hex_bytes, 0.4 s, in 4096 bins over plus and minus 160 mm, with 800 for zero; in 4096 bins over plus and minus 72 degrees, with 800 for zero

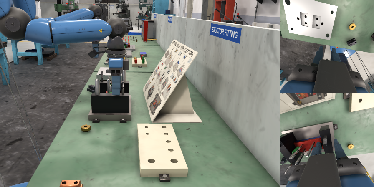R -83 286 925, 0 100 0, 4 0 -100, 44. L -237 237 1408, 0 100 0, 4 0 -100, 29. Base. Camera 398, 1 31 95, 100 -2 0

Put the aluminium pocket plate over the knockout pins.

64FA5559680080080088EA704F4AB3800800800B10800800800
